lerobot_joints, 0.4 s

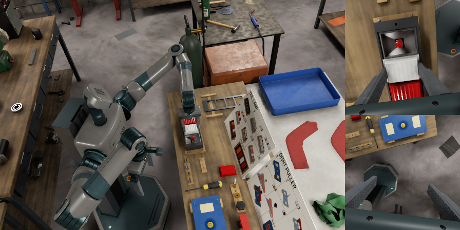R joints 148 48 -101 100 -45 115 -122, 417 -299 446, 0 0 -100, 0 -100 0, 128. L joints 116 57 -112 132 100 -81 4, 448 274 79, 0 0 -100, -93 -38 0, 75. Torso joints 629. Base. Camera 805 -856 1541, -25 62 -75, 96 26 -11
{"right_j1.pos": 148.3, "right_j2.pos": 48.3, "right_j3.pos": -100.8, "right_j4.pos": 99.9, "right_j5.pos": -44.5, "right_j6.pos": 114.9, "right_j7.pos": -121.8, "right_grip.pos": 100, "left_j1.pos": 115.7, "left_j2.pos": 56.8, "left_j3.pos": -111.7, "left_j4.pos": 132.1, "left_j5.pos": 100.2, "left_j6.pos": -80.8, "left_j7.pos": 4.2, "left_grip.pos": 58, "t1.pos": 628.5, "forward.pos": 0.0, "left.pos": 0.0, "turn_left.pos": 0.0}

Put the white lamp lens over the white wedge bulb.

{"right_j1.pos": 148.2, "right_j2.pos": 48.3, "right_j3.pos": -100.8, "right_j4.pos": 99.8, "right_j5.pos": -44.6, "right_j6.pos": 114.9, "right_j7.pos": -121.8, "right_grip.pos": 100, "left_j1.pos": 114.6, "left_j2.pos": 57.1, "left_j3.pos": -112.2, "left_j4.pos": 132.5, "left_j5.pos": 98.7, "left_j6.pos": -80.2, "left_j7.pos": 4.4, "left_grip.pos": 51, "t1.pos": 628.5, "forward.pos": -0.1, "left.pos": 0.0, "turn_left.pos": 0.0}
